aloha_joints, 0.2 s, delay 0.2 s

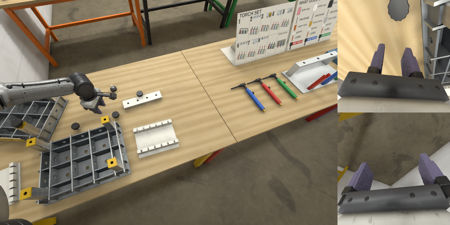R joints -33 127 15 102 119 -64 20, 480 -450 310, 0 0 -100, 0 -100 0, 94. L joints 88 75 -116 99 85 -63 -51, 437 492 91, 0 0 -100, -97 -23 0, 36. Torso joints 376. Base. Head 23 60. Camera 221 26 708, 46 19 -87, 39 -92 0
[1.542, 1.306, -2.031, 1.731, 1.477, -1.094, -0.889, 0.38, -0.568, 2.223, 0.256, 1.772, 2.072, -1.109, 0.352, 1.00, 0.376, 0.000, 0.000, 0.000, 0.401, 1.051]

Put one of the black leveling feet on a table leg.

[1.520, 1.230, -2.007, 1.773, 1.448, -1.104, -0.600, 0.60, -0.568, 2.223, 0.256, 1.773, 2.072, -1.108, 0.353, 1.00, 0.376, 0.000, 0.000, 0.000, 0.401, 1.051]
